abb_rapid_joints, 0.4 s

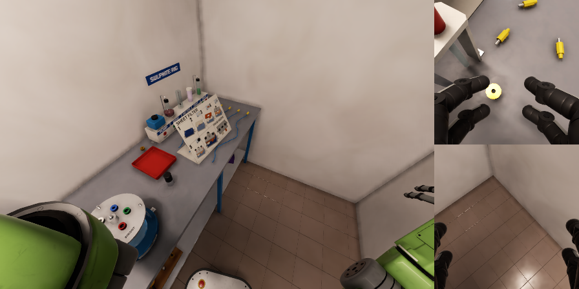R joints 49 -2 72 68 130 129 -132, 424 -610 1120, 33 -47 -82, -82 -57 0, 126, tips 18 -74 147, 18 74 147, -18 74 147, -18 -74 147. L joints 89 43 34 10 108 113 -24, -52 766 929, -57 -8 -82, -20 98 4, 37, tips 18 27 147, 18 -27 147, -18 -27 147, -18 27 146. Torso joints 731. Base. Camera 111 19 1581, 69 15 -70, 21 -98 0
T_ROB_R: MoveAbsJ [48.7,-2.5,72.1,68.1,129.9,129.2,-132.0], vmax, fine, tool0;
T_ROB_R: g_MoveTo 126.1;
T_ROB_R: Set_thumb [18.4,-73.9,146.7];
T_ROB_R: Set_index [18.4,73.7,146.7];
T_ROB_R: Set_middle [-18.4,73.7,146.7];
T_ROB_R: Set_ring [-18.4,-73.7,146.7];
T_ROB_L: MoveAbsJ [89.1,42.5,34.1,10.2,108.5,113.0,-23.8], vmax, fine, tool0;
T_ROB_L: g_MoveTo 37.4;
T_ROB_L: Set_thumb [18.3,26.6,146.8];
T_ROB_L: Set_index [18.4,-26.7,146.7];
T_ROB_L: Set_middle [-18.4,-26.9,146.6];
T_ROB_L: Set_ring [-18.4,26.9,146.5];
Set_torso [731.1];
Set_base [0.0,0.0,0.0];

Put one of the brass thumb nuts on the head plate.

T_ROB_R: Set_thumb [18.4,-73.8,146.7];
T_ROB_R: Set_index [18.4,73.6,146.7];
T_ROB_R: Set_middle [-18.4,73.6,146.7];
T_ROB_R: Set_ring [-18.4,-73.6,146.7];
T_ROB_L: MoveAbsJ [90.6,44.7,30.0,9.6,107.9,110.5,-24.7], vmax, fine, tool0;
T_ROB_L: g_MoveTo 37.7;
T_ROB_L: Set_thumb [18.3,26.8,146.9];
T_ROB_L: Set_index [18.4,-27.0,146.8];
T_ROB_L: Set_middle [-18.4,-26.6,146.5];
T_ROB_L: Set_ring [-18.4,27.2,146.6];
Set_base [0.0,0.1,0.0];
